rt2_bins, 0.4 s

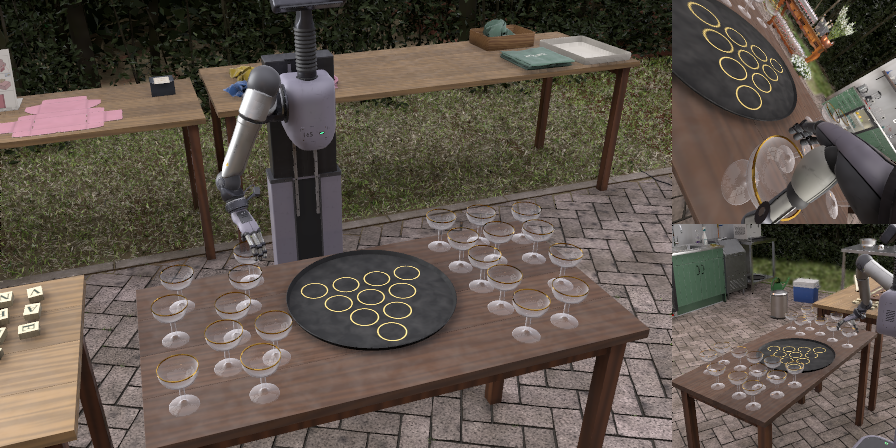R 428 -254 109, 0 0 -100, 94 33 0, 81, tips 13 -21 97, 18 100 98, 3 100 99, -11 100 96. Base. Camera 2038 -387 1055, -85 20 -48, 24 97 -3

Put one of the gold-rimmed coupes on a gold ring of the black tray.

0 128 128 128 128 128 128 0 128 133 131 128 123 132 128 122 132 128 122 132 128 128 128
